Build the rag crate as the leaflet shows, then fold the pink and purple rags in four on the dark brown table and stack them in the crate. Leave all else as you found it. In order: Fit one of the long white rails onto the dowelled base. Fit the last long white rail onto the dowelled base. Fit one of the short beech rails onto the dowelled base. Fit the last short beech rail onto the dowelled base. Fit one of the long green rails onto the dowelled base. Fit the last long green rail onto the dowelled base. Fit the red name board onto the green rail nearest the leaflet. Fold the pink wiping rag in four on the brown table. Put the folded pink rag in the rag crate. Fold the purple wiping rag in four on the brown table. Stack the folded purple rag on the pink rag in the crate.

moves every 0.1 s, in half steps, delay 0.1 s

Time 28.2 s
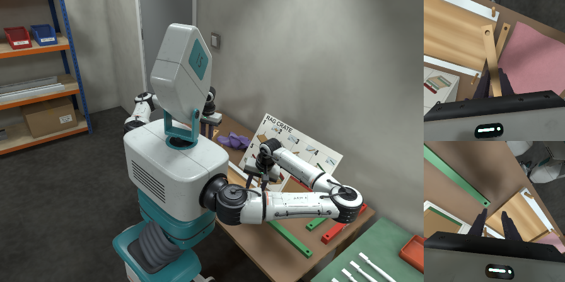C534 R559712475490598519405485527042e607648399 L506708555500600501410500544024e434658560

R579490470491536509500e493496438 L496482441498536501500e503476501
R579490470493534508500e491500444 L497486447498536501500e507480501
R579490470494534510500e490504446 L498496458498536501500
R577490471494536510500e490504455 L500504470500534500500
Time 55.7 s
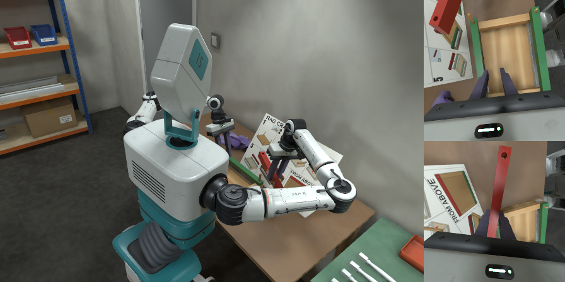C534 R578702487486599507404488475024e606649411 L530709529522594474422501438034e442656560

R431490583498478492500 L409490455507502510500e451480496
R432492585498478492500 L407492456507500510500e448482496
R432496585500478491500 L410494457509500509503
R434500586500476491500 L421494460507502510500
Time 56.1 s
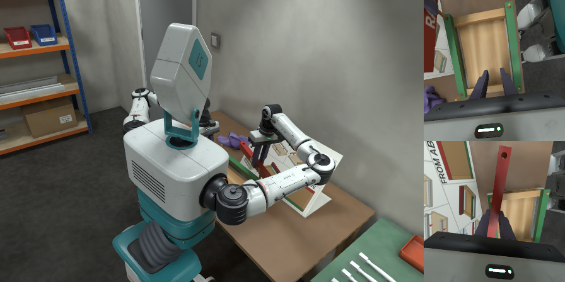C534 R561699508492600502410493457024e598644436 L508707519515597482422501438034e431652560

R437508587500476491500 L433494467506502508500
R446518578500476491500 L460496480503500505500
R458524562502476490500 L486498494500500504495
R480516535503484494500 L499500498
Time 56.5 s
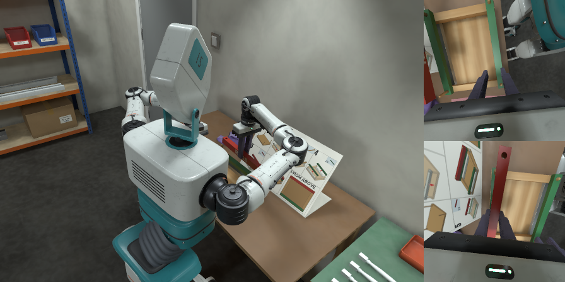C534 R549701524498600499418497443024e582643456 L497706513512598487421501438037e424650559

R495506512
R503500501 L501500497500500500505
L500500500
hold
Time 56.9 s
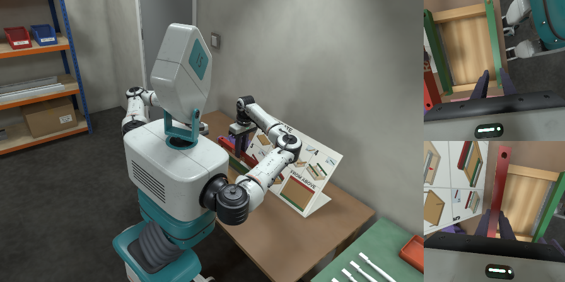C534 R547703528500600501422501438024e578643460 L497706513510599486421500438032e425650559

hold
hold
R501506497498500501500
R501512497
R501516497
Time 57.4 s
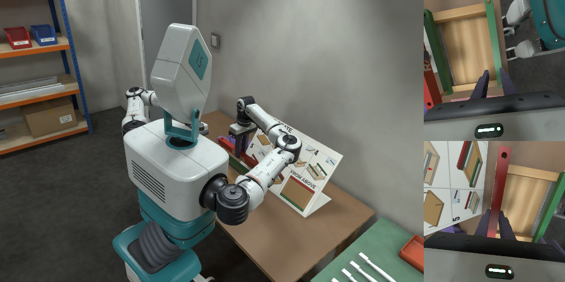C534 R547704528500600500422500438024e578644460 L496706513511599486421500438032e425650559

R500520500
R500532500
R499544498
R499536498
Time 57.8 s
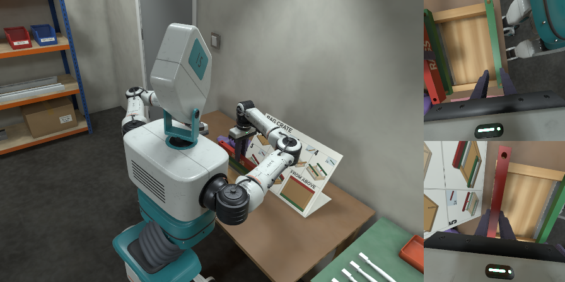C534 R547710528500600500422500438024e578646460 L496706513511599486421500438032e425650559

R499526498
R499514498
hold
hold
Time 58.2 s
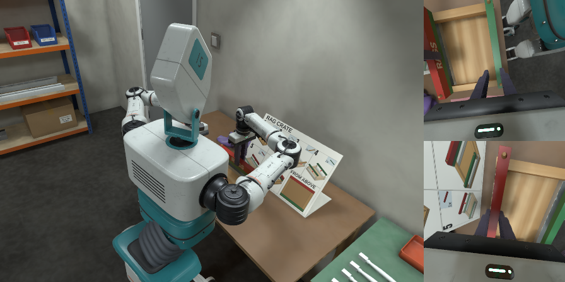C534 R547715528500600500422500438024e578649460 L496706513511599486421500438032e425650559

R499500498501500502518
hold
hold
hold
hold
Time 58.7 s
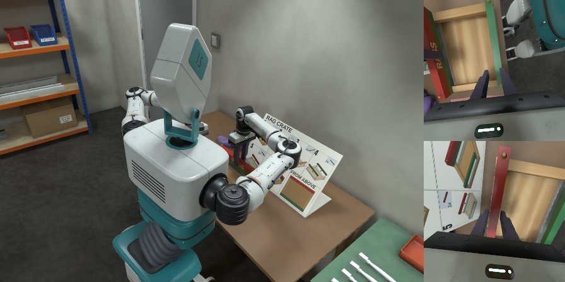C534 R547715528500600500422500438042e579649460 L496706513511599486421500438032e425650559

R500500500
R500484500
R500454500
R510442481501498502496
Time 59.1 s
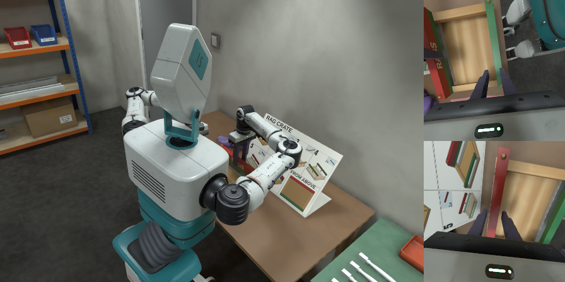C534 R547713528499600500422500438042e579649459 L497706513510599486421500438032e425650559

R529454447505494504500
R542472420505494506493
R547482408504494507500
R546488406503494505497
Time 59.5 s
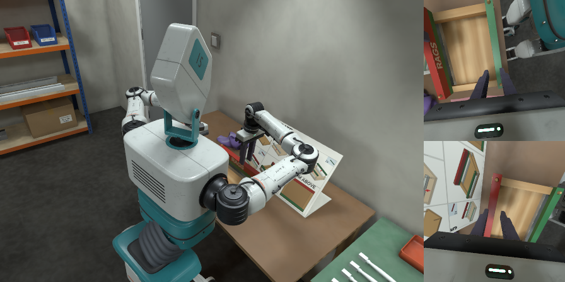C534 R553704515496600505424500435035e589645449 L497706513511599486421500438032e425650559

R546492406503494505500
R546492406503492505500
R547494404501492506500
R547494404501494506500
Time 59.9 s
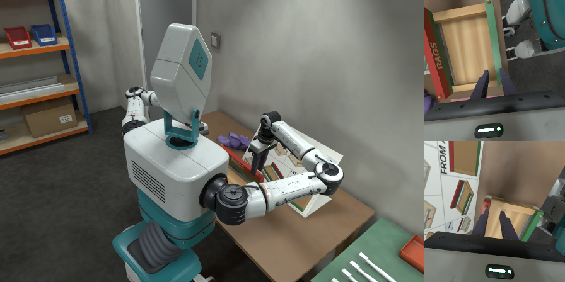C534 R563701495492599508427500431032e602647427 L497706513511598486421500438032e424650559

R547494404501494506500
R543494410503494505500
R540494421503494505500
R527496443500496504500
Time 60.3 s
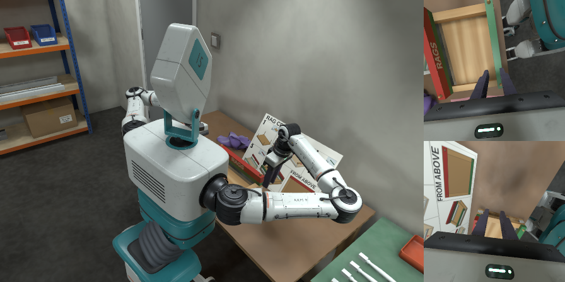C534 R572700477488599510430499429032e607649402 L496706513511598486421500438032e425650559

R513498473
hold
hold
hold
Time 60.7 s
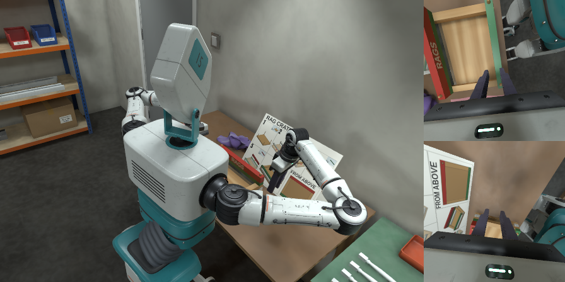C534 R575699469486598511431498427032e606650392 L496706513511599486421500438032e425650559

B499500502
B496500510
B491500521
R498500501 B485500532
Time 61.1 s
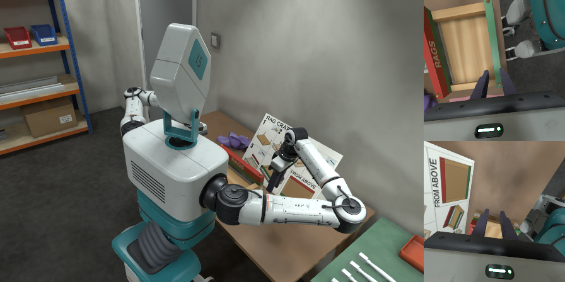C534 R574700471486599510433498426032e606650394 L494706513511599487422500437032e423650558

B480499542
R498500501 L497500499 B476499551
B473498559
B470498566
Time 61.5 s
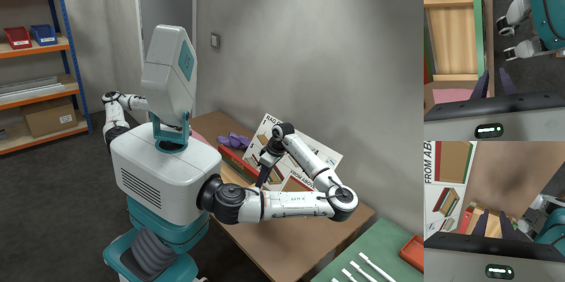C534 R564700476485599508442498419032e605650404 L480706508512599488430500428032e403650544

B467498572
B465498576
R498498501 B464497578
B464497579
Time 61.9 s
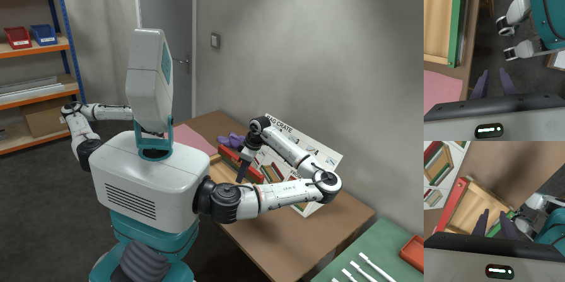C534 R541700483483599504463498407032e599650421 L452706494515598491450500414032e372650514

B465497578
B466498575
B467498572
B469498567
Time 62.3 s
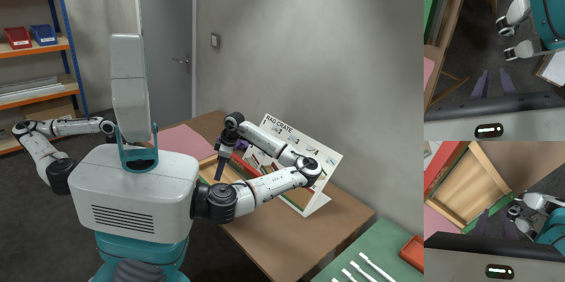C534 R521699484483599501483498401032e589650438 L431706477516598495468500405032e346650475

R502500499 B473498560
B477499551
B481499543
B485500533
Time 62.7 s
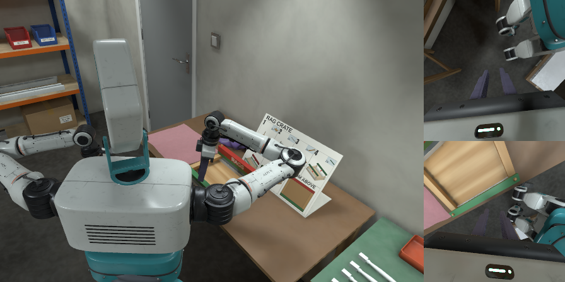C534 R502699482483599497503498400032e579650449 L415706456517598498488500401032e333650440

B489500522
R503502501 L501500502 B495500511
B501500506
B508500509
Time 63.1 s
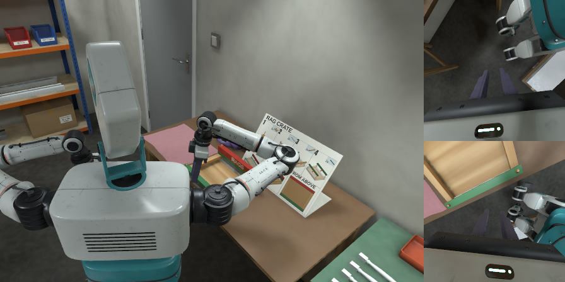C534 R496699480483599497509498400032e574650452 L412706450517599499494500400032e330650426

B516500518
B525501527
B533501536
B539502545
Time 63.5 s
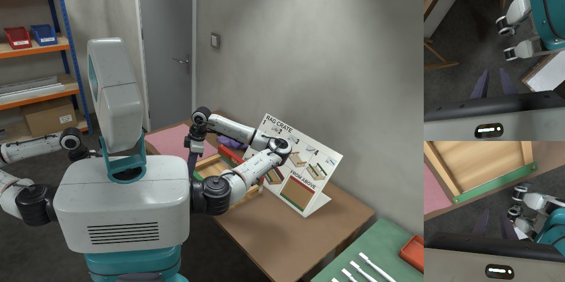C534 R489700490483599496515498401032e570650464 L407706455517599500500500400032e327650426

R498500501 B545502553
B552503559
B557503564
B561504570
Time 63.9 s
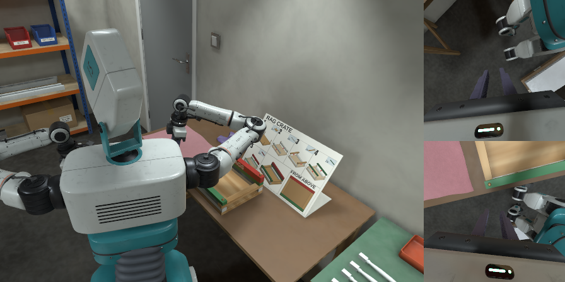C534 R467699514484599493531498405032e553650500 L392706466517599503517500401032e319650425

B565504574
R497500499 B568505577
B570505579
L499500498 B570506580
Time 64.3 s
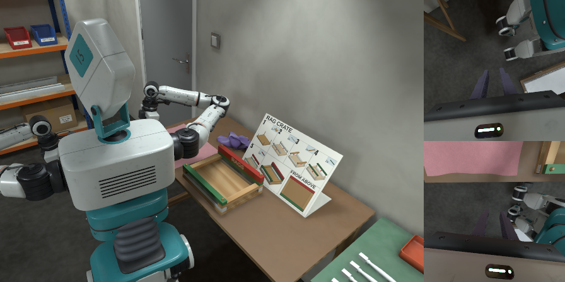C534 R431700541486598489552498415032e519650545 L369706477516599507539500408032e307650420

B570505580
L499500498 B569505579
B567505577
B564505573
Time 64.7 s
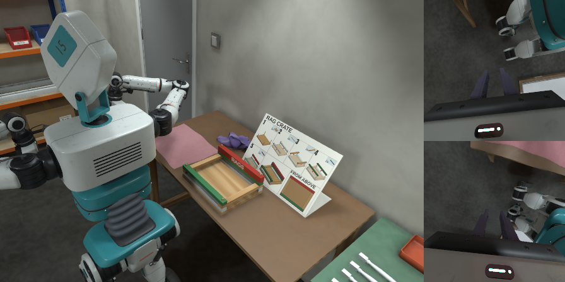C534 R393700558489599487569498428032e471650585 L345706482514599510557500418032e296650412

B560504569
B556503563
B551502557
B544502550
